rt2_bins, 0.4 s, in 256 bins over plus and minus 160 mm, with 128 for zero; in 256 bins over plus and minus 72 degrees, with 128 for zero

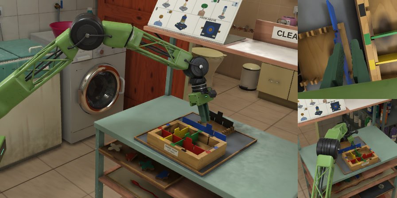R 1074 -43 89, 24 -29 -93, -78 -63 0, 15. Base. Camera 610 -1364 767, 14 91 -39, 99 -13 7

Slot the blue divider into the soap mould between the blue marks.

0 142 137 124 127 128 128 219 128 128 128
